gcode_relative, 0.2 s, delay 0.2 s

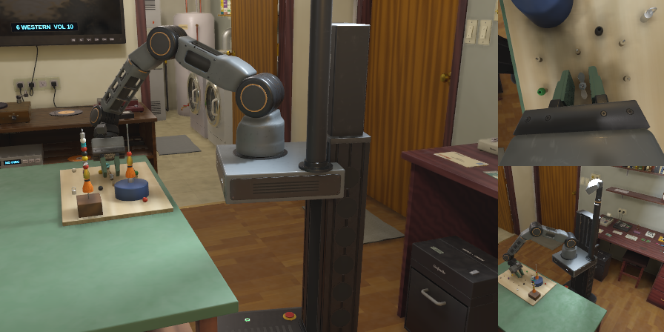R 499 -124 43, -12 65 -75, 98 19 0, 27. Base. Camera 289 1415 516, -13 -95 -29, -99 14 0

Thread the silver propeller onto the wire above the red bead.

G91 G1 X0.0 Y0.0 Z0.0 A0.0 B0.0 C0.0 S8.8
